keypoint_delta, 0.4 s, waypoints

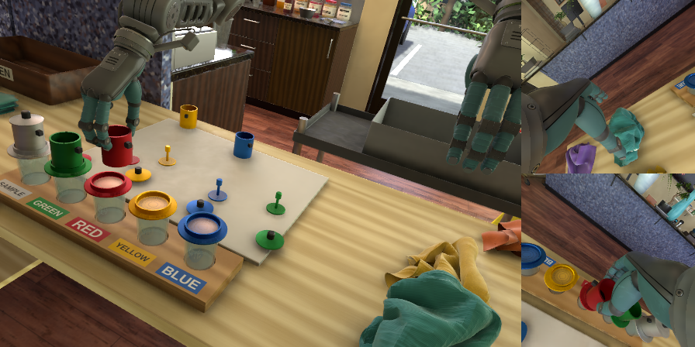R -200 290 583, 0 100 1, -44 1 -90, 43, tips 16 16 124, 24 74 125, 6 74 125, -10 42 56. L 267 148 413, 0 100 0, 45 0 89, 96, tips 15 12 123, 21 -106 124, 4 -106 125, -13 -107 122. Camera 471, 8 49 87, 99 -15 0

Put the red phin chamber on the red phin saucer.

R488521482488500487511499508t501516497i499492498m500492498r500500500 L500500500500499500500500500
